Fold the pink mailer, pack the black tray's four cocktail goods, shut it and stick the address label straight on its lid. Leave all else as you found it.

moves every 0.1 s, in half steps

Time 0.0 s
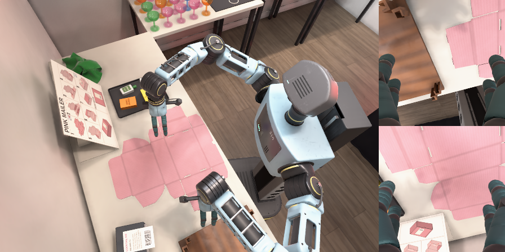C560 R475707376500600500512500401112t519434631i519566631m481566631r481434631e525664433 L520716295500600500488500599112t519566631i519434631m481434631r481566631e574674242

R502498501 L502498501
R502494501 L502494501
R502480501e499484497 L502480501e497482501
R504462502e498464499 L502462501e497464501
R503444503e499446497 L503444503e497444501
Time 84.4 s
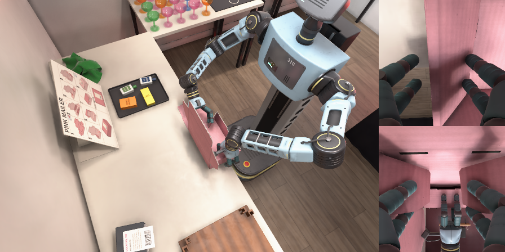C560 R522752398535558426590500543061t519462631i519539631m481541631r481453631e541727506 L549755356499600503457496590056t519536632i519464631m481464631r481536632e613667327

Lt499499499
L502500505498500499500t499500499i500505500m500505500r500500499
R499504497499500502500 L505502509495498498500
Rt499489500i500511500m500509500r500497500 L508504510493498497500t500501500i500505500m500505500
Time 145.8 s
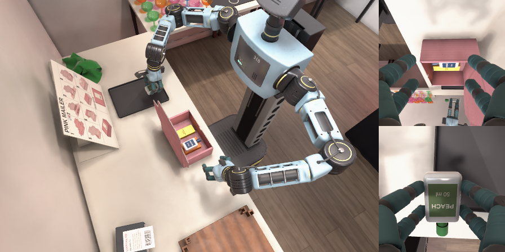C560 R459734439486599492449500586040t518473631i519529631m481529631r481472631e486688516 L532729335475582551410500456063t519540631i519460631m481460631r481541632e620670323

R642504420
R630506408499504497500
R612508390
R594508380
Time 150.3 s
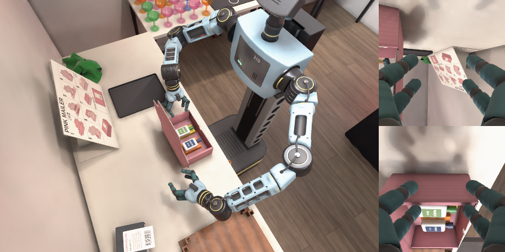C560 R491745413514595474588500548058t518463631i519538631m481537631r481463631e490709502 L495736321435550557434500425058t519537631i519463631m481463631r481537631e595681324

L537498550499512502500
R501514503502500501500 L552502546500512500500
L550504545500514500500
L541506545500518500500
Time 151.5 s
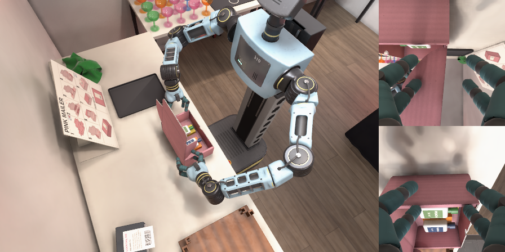C560 R491745413515595473588499548058t518463631i519538631m481537631r481463631e490709502 L503737345457550575413500451058t519537631i519463631m481464631r481537631e594681324

Lm500495500
Lm500498500
hold
Lm500501500
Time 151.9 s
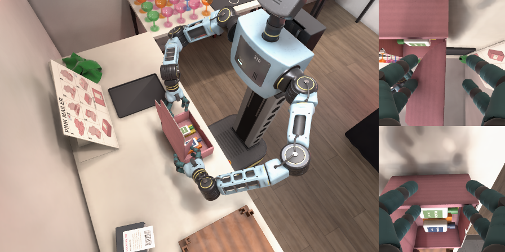C560 R491745413515595473588499548058t518463631i519538631m481537631r481463631e490709502 L500736349459550576412500452058t519537631i519463631m481459631r481537631e592681324

Lm500502500
L498500505t500495500i500505500m500504500r500495500
L496500509m500505500
L494500513t500495500i500505500m500499500r500495500
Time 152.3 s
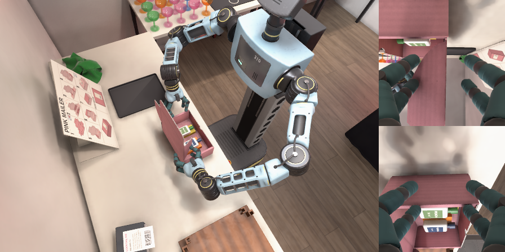C560 R491745413515595473588499548058t518463631i519538631m481537631r481463631e490709502 L500736349459550576412500452052t519534631i519466631m481461631r481534631e592681324

L493500515t500495500i500505500m500499500r500495500
L493498516t500495500i500505500r500495500e493492501
L493498516t500495500i500505500r500495500
L493498515t500495500i500504500r500495500
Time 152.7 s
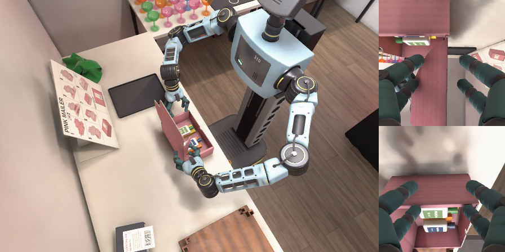C560 R491745413515595473588499548058t518463631i519538631m481537631r481463631e490709502 L499736351459550576412500452041t519528631i519471631m481460631r481529631e591680325

L493500515t500495500i500504500r500495500
L492500512t500495500i500504500r500495500
L491498511t500495500i500504500r500495500
L491498511t500495500i500504500r500495500
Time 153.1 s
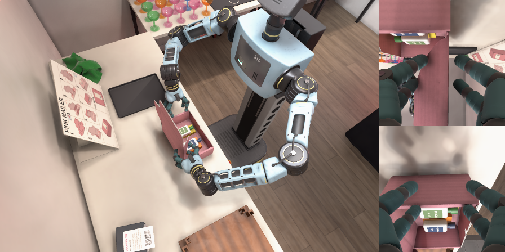C560 R491745413515595473588499548058t518463631i519538631m481537631r481463631e490709502 L498736353459550576412500452030t519522631i519476631m481459631r481523631e591680325

L491498509t500495500i500504500r500495500
Rr500501501 L491498509t500495500i500499500r500495500
L490498508t500495500r500495500
R502514501m500502502 L490498508t500495500r500495500
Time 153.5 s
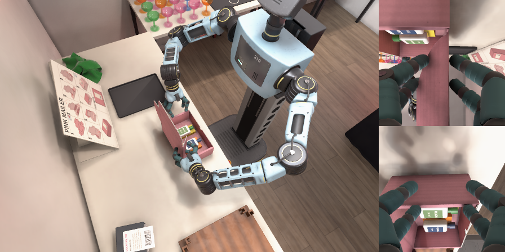C560 R491745413515595473588499547058t518463631i519538631m481537631r481463631e490709502 L497736354459550576412500452024t519516631i519476631m481459631r481518631e590680325

L490500507t500495500r500495500
L490500507t500495500r500495500
Rm500502501 L491500505t500501500i500499500r500495500
L491500505t500501500r500495500
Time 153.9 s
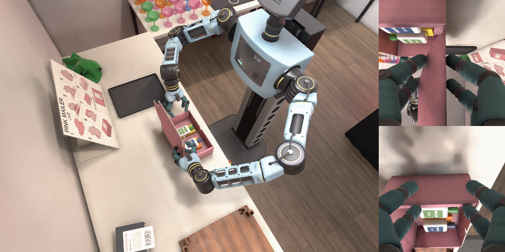C560 R491745413515595473588499547058t518463631i519538631m481537632r481463632e490709502 L496736354459550576412500452021t519512631i519474631m481460631r481512631e588680325

Lt500502500r500497500
Lt500489496i500516496m500517498r500486493
Lt500479490i500531488m500533493r500473483
Rr500500499 Lt500475485i500540479m500543485r500465473
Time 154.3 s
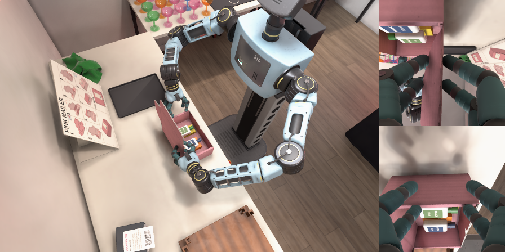C560 R491745413515595473588499547058t518463631i519538631m481537632r481463632e490709502 L495736355459550576412500452007t519504628i519481629m481473630r481503628e588681326

Rm500502500 Lt500482489i500532483m500531488r500473480
Lt500487491m500523490r500478484
Lt500487492
R501508503 L507498499500498500500t500493496i500516493m500512496r500488493
R499498506502496505500m500501501 L516500499500494500500t500499500i500499500m500499500r500500499
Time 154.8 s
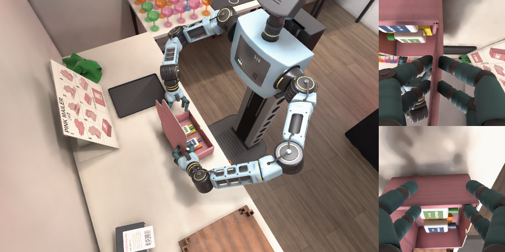C560 R491745413516595473588499547058t518463631i519538631m481537631r481463630e490709502 L495736355458550576412500452001t519501626i519484628m481479628r481499626e588681326

R495486511498494504500r500500501 L521500497500492500500t500502500i500498500m500498500r500502500
R489474515495494502500 L522500499t500504500i500496500m500496500r500504500
R476468518483498494500 L521500498t500517502i500489501m500489501r500518502
R461474522469502486500m500499500 L516500499t500533503i500474501m500474501r500536503
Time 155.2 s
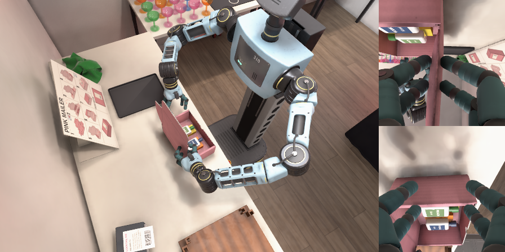C560 R489743415516594471587500549058t518463631i519538631m481538632r481463631e490708505 L498736354456550575414500449013t519508627i519478629m481473629r481507627e593680324

R448482527457506478500 L518502489t500532503i500479502m500471501r500540502
R440488530450508475500 L522502475t500519501i500489501m500474499r500523501
R438492531446510473500 L531502457t500506501i500501501m500483499r500507501
R438492531444512474500 L539500443t500500501m500491499
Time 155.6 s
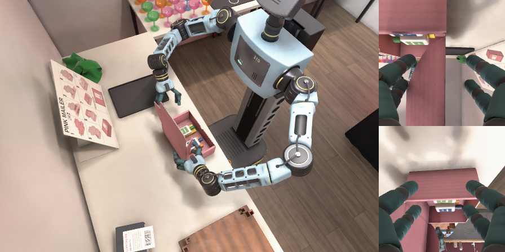C560 R481740418526582449589500546058t518463631i519538631m481538631r481463631e494708517 L501736351456550575414500449061t519538630i519460631m481443630r481539630e595680324

R435492527445514475500 L547500431m500500501
R430492523447516476500 L554500421i500501500m500507501
R429492512455518479500 L559506439490500493500m500513502
R428492498464520483500 L568514481474502484500m500515501
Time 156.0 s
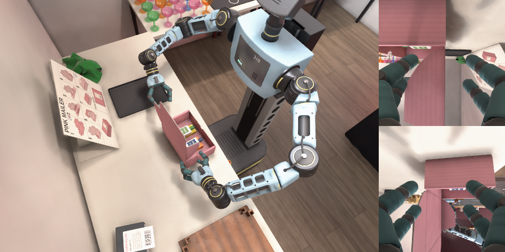C560 R470738421531560426592500539058t518463631i519538631m481538631r481463631e499710523 L509737339456550574414500449057t519537631i519463631m481446631r481537631e600680323

R430492486476520491500 L575520523461502475500m500514501e563454491
R435492475486522496500 L582522551452502471500m500512500
R435490468494522499500 L572520564442500467500m500508500
R438490463498522499500 L554518569434502461500
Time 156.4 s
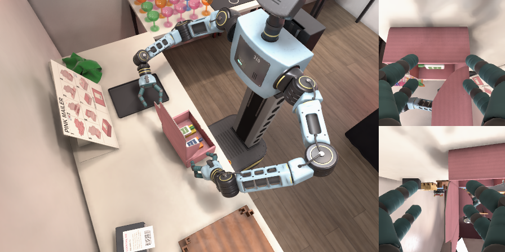C560 R459737418525550417596500529058t518463631i519538631m481538631r481463631e498713519 L521741344465572560414501449057t519537631i519463631m481461631r481537631e611673322

R439490461500522500500 L532514565432500460500e477452503
R437492460502522501500 L514516555437500465500
R447494467502520501500 L505518537451500473500
L501520522470500484500
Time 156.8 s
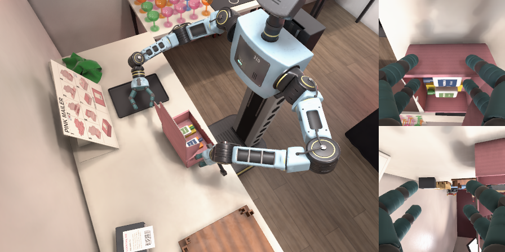C560 R449736413517549415598500519058t518463631i519538631m481538631r481463631e495713512 L525744352480592534414501449057t519537631i519463631m481462631r481537631e606666323

L502518510
R499496497
hold
hold
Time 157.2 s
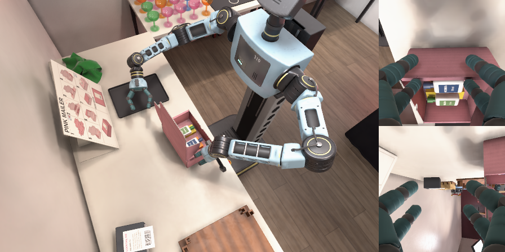C560 R447735411513550414599500515058t518463631i519538631m481538631r481463631e495712511 L525745353484595525414499449057t519537631i519463631m481464631r481539631e603665323

L502512501
Lr500498501
hold
Lr500498501
hold
R501500498 Lm500499501r500497501
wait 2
R511500481500496500500
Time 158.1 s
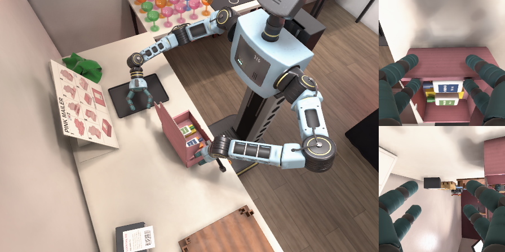C560 R446735411513550414599500515058t518463631i519538631m481538631r481463631e495712511 L525745353484595525414499449057t519537631i519463631m481463631r481538631e603665323

R519500463500490500500
R527502446500486500500
R532502444500484500500
R545502470500486500500
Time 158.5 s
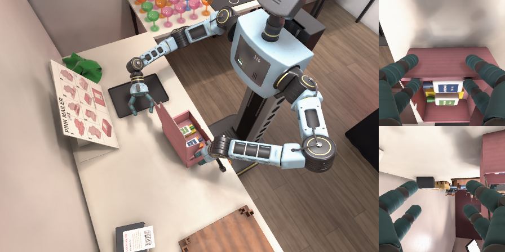C560 R451736403519550415598500522058t518463631i519538631m481538631r481463631e493713505 L525745353484595525414499449057t519537631i519463631m481463631r481538631e603665323

R557502500500486500500e513514510
R563504520500486500500 Lr500497501
R562506524500486500500
R557508515500482500500
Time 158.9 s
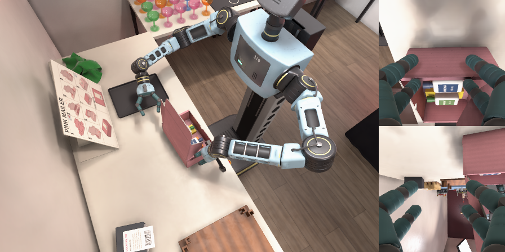C560 R460736405525550417596500529058t518463631i519538631m481535631r481463631e496715508 L525745353484595525414499449057t519537631i519463631m481463631r481537631e603665323

R557508504500478500500 Lr500497500
R557508491500472500500
R556506479500468500500m500504499
R552502464500466500500 Lr500496500
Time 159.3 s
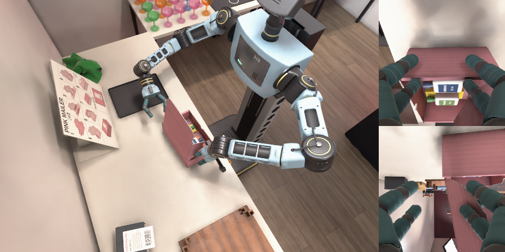C560 R468738405535550421591500541058t518463631i519538631m481532631r481463631e496716507 L525745353484595525414499449057t519537631i519463631m481463631r481537631e603665323

R548496452500468500500m500507500
R542494442500478500500m500509501
R534492441500486500500m500509501
R523494455m500508501
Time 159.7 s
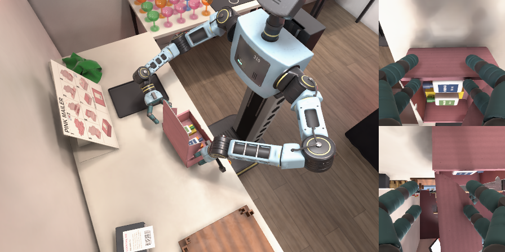C560 R475737396547550427584500554058t518463631i519538631m481539631r481463631e494716499 L525745353484595525414499449057t519537631i519463631m481463631r481537631e603665323

Rm500505500
R505498489
Rm500501500
Rm500499500
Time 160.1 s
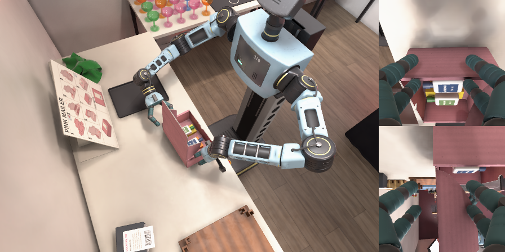C560 R476737394547550427584500554058t518463631i519538631m481542631r481463631e494716496 L525745353484595526414499449057t519537631i519463631m481463631r481537631e603665323

Rm500497500
R503500497t500505500i500495500m500495500r500505500
R505500494m500495500
R509500491t500505501i500495500m500495501r500505500
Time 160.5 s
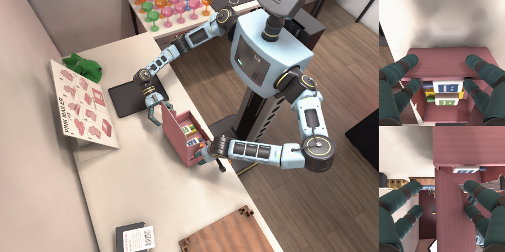C560 R476737393547550427584500554051t518467631i519534631m481539631r481467631e494716496 L525745353484595526414499449057t519537631i519463631m481463631r481538631e603665323

R509500489t500505501i500495500m500495501r500505500 Lr500495501
R510500487t500505500i500495500m500500501r500505500
R510500487t500506500i500495500m500501500r500506500
R508498486t500506500i500495500r500506500
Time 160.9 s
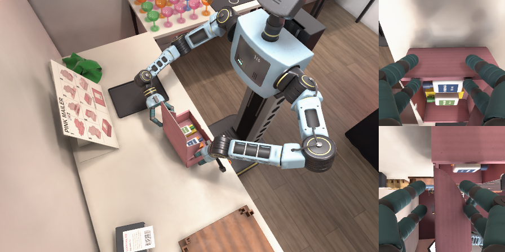C560 R477737391547549427584500554039t518474631i519529631m481538631r481472632e494716495 L525745353484595525414499449057t519537631i519463631m481463631r481537631e603665323

R508498488t500505500i500495500r500506500
R506498487t500506500i500495500r500506500
R505500489t500506500i500495500r500506500
R505500489t500506500i500495500r500506500 Lr500495500
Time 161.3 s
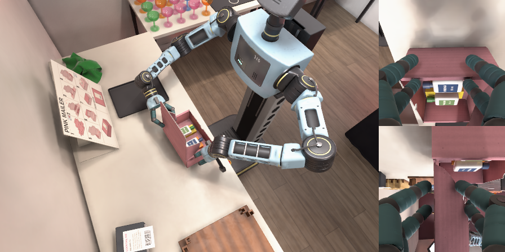C560 R478736390547550427584500554026t518481631i519523631m481539631r481479632e494716493 L525745353484595525414499449057t519537631i519463631m481463631r481537631e603665323

R505500489t500506500i500495500r500506500
R505500489t500506500i500495500r500506500
R503498488t500506500i500500499r500506500
R503498488t500500499i500501500r500506500
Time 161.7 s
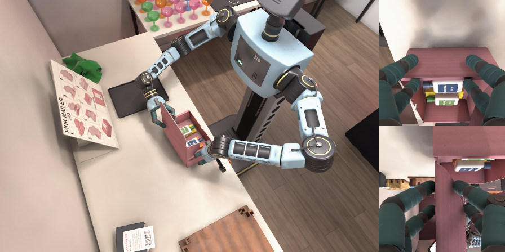C560 R478736388547550427584500554019t518486632i519521631m481539631r481485632e494716492 L525745353484595525414499449057t519537631i519463631m481463631r481537631e603665323

R503498488r500506500
R503498488t500506498i500493498m500493499r500507497 Lr500495500
R501498489t500517493i500477491m500476495r500522488 Lm500500501
R500498491t500525487i500464481m500462488r500533477
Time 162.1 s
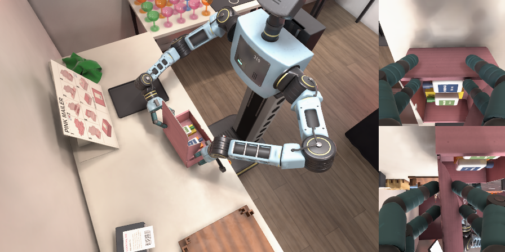C560 R478736386547550427584499554005t519494628i519515629m481526629r481496628e494716491 L525745353484595525414499449057t519537631i519463631m481462631r481537631e603665323

Rt500523486i500463478m500463485r500532476
Rt500516490i500469481m500477491r500521485
Lm500501501
Rr500521486
hold
L505510502
L518496499e519508498
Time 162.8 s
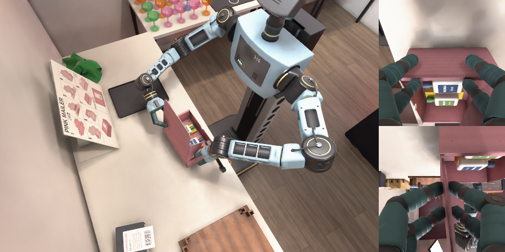C560 R478736386547550427584499554000t519497627i519513628m481519628r481500626e494715490 L525745353484595526414500449057t519537631i519463631m481463631r481537631e603665323

L530478492498498499500e537510497
Rt500516491m500478490r500521486 L534446483495496498500m500499500e552502497
Rt500514493i500472484m500481492r500517489 L530412472494496495500r500501500e548488500
Rt500509496i500479490m500489496r500510495 L518384464488496492500r500503500e524472504
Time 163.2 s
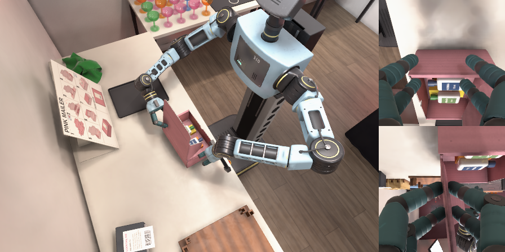C560 R478736386547550427584499554000t519496627i519513628m481519628r481499626e494716490 L529739351485596523415500447057t519537631i519463631m481463632r481533631e610665323

L501370459484498491500r500504500e504460506
Rt500510495 L476366456482500492500e474448510
Ri500479489 L455370453479500493500
L430384455480500495500
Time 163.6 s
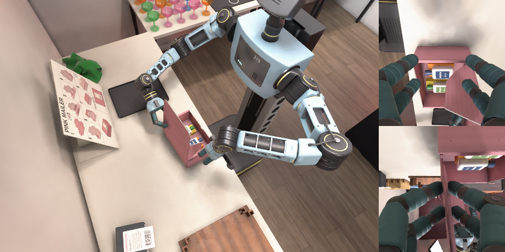C560 R478736386547550427584500554001t519496628i519513629m481519628r481499627e494715490 L528721344488598516415499447057t519537631i519463631m481463632r481536631e609659324

Rt500511494i500477488m500486494r500512493 L414398457478498499500
Rt500514492i500474485m500482492r500516491 L401408457478498501500
Rt500513493i500475486m500484493r500514492 L396416457477498503500
Rt500510495i500479489m500488495r500510495 L394418458477500503500
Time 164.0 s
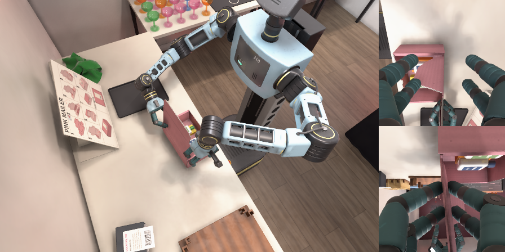C560 R478736386547550427584500554001t519496628i519513629m481519628r481499627e494716490 L515705336490599505416494446057t519537631i519463631m481463632r481537631e595651328

L399424461479500503500
L427444473483500503500
hold
Rt500511494i500477488m500486494r500511494 L485488495
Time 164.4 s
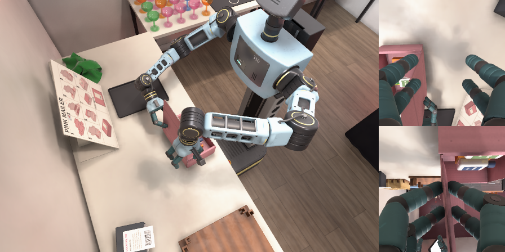C560 R478736386547550427584499554001t519496628i519513629m481519628r481498627e494716490 L499694330489599494416488447057t519537631i519463631m481463632r481537631e582647334

Rt500514492i500474485m500482492r500515491 L498496499
Rt500516490i500471482m500478489r500518489
Rt500515491i500472483m500480490r500516490
Rt500510495i500479489m500488495r500508496
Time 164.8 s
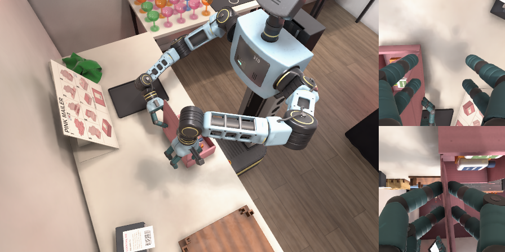C560 R478736386547550427584500554000t519496628i519513629m481518628r481499627e494716491 L499693330489599493416487447057t519537631i519463631m481463632r481537631e582647334

L499500508
L482498540
L462498579e455486532
L443498610500498500500
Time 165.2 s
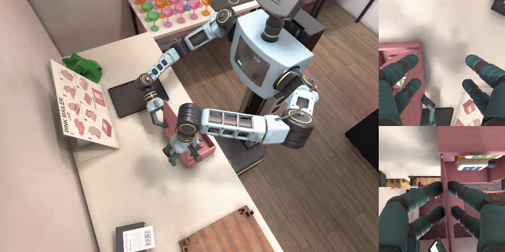C560 R478736386547550427584500554001t519496628i519513629m481518628r481498628e494716491 L496693334488599493416486447057t519537631i519463631m481463632r481537631e579646336

L432498625
L430500629
Rt500511494i500477487m500485493r500510495 L435500622
Rt500514492i500474484m500482491r500514492 L465502596
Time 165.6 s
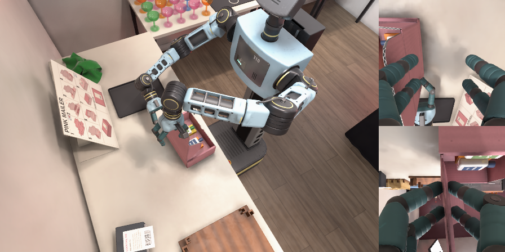C560 R478736386547550427584500554001t519496628i519513629m481518628r481498628e494716490 L485693354489599492416487447057t519537631i519463631m481463632r481537631e567644345

Rt500516490i500471481m500478488r500517490 L499504565
Rt500517490i500469480m500477488r500519489 L534504546498500505500
L557506539497500507500
Rt500514491i500473483m500480490r500514492 L567514541496500509500
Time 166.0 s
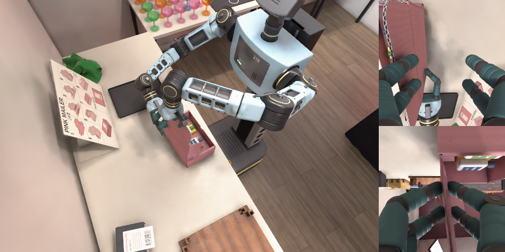C560 R478736386547550427584500554000t519496628i519512629m481519628r481499627e494716491 L487694363487599491417484447057t519537631i519464631m481464632r481537631e568642346

Rt500517490i500470481m500476487r500516491 L569524542497502507500i500499500m500499499
Rr500514492 L560536538
Rt500518489i500471481m500473486r500513493 L548544531e523500484
Rr500512493 L533550519502500496500m500497500e506506492
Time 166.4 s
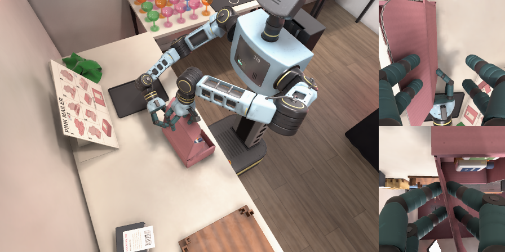C560 R479737386547550427584501555000t518495628i519511628m481522628r481502627e494716491 L496698369484598490417481448055t519537631i519466631m481466630r481537631e574641342

R500496500501502498500m500471485r500510494 L521554512505500494500i500496500m500495501
L507556503508500488500i500494500m500494501
L495554496508500486500m500493501
L487550490509500484500i500494501
